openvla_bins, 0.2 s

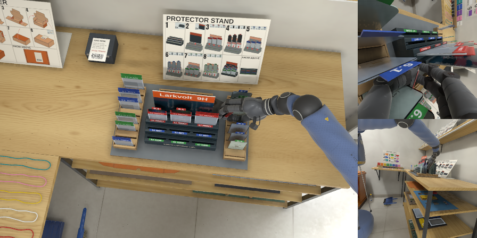R 177 -18 1325, -75 13 65, -60 -54 -59, 0, tips 0 -12 176, 15 12 178, -15 5 176. Base. Camera 2200, 0 -36 -93

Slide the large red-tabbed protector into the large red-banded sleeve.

128 128 125 126 129 128 1 128 128 128 128 128 128 128 128 128 128 128 128
